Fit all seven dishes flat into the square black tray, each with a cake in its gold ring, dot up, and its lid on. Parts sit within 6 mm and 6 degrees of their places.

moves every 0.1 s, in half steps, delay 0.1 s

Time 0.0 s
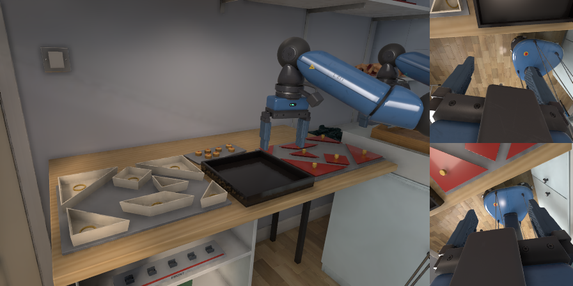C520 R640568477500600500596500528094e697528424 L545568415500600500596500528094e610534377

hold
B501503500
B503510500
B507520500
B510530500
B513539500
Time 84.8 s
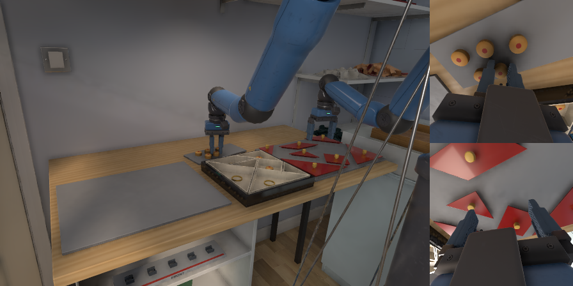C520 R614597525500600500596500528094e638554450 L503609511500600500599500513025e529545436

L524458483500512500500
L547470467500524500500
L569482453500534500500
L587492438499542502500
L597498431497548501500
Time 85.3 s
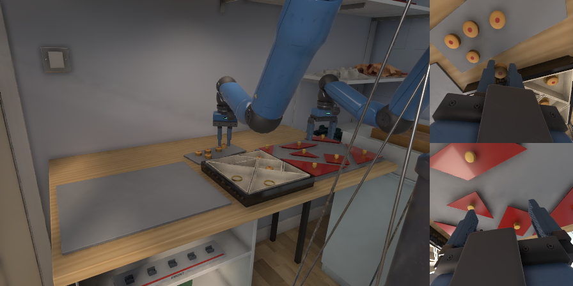C520 R614597525500600500596500528094e638554450 L513600505500600501600500495025e534551428

L599502428498552499500
L598502429498552499500
L601502429498550499500
L601502429498550499500
L601502429498552499500
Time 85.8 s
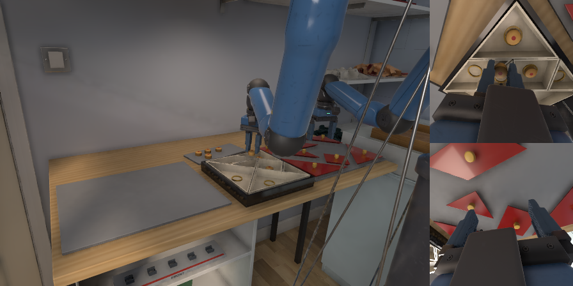C520 R614597525500600500596500528094e638554450 L540599486499600500587501450025e545559408

L600504430498552499500
L591508436498546499500
L578510444498538499500
L556510461499528497500
L533510477501518498500
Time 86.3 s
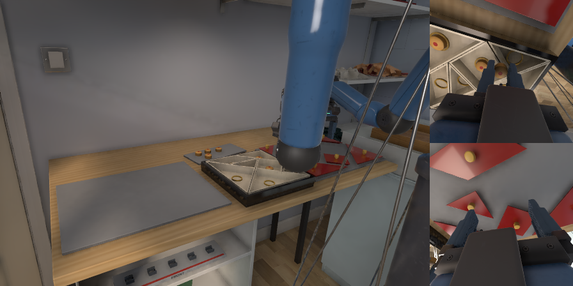C520 R614597525500600500596500528094e638554450 L563600469499600500560500420025e548562392

L515506489
L505502496498502499500
hold
hold
L502508501
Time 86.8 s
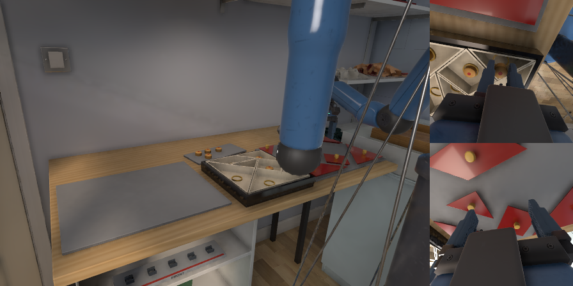C520 R614597525500600500596500528094e638554450 L569602464500600500550500414025e547562390

L502518501
L500524500
L501526498
L501524498
L500518500
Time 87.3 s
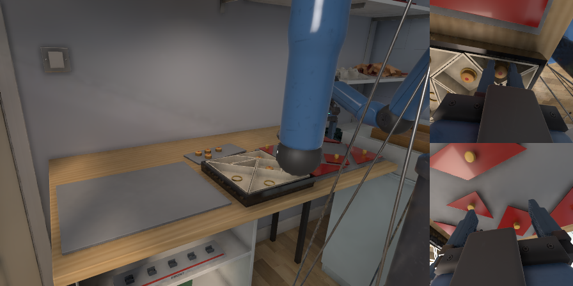C520 R614597525500600500596500528094e638554450 L569607465500600500550500414025e547562389

L500510500
L498504499500500500503
hold
L500500500
hold
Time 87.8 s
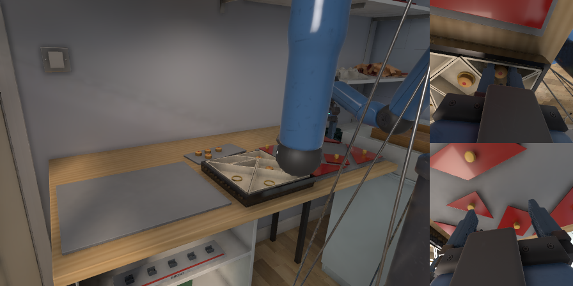C520 R614597525500600500596500528094e638554450 L569610465500600500550500414028e547562389

hold
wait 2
L500478500
L499458502
L489462509500492500500
L475478522500482500509
